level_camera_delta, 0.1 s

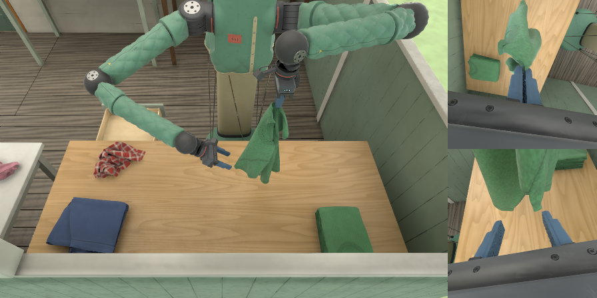R 22 1021 658, 80 61 1, 8 -10 -99, 62. L 184 675 662, 0 100 0, -1 0 100, 2. Base. Camera 2116, 0 82 57, 100 -1 0

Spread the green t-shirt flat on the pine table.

R466493499504502498505 L500499500500500500501 B500500500
